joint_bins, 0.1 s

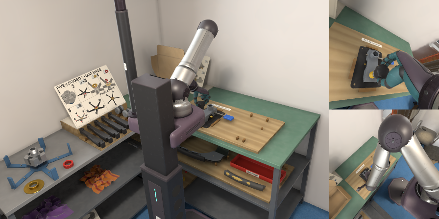R joints -3 55 34 115 71 -53 -37, 481 165 935, 0 1 -100, 92 -40 0, 42, tips 15 17 125, 24 73 125, 7 74 125, -10 43 56, -22 42 51. Torso joints 828. Base. Camera -884 -801 1853, 63 60 -49, 64 -76 -9

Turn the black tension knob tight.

125 135 131 112 155 110 141 72 128 128 128 128 128 128 128 128 128 128 128 128 128 128 128 128 128 128 128
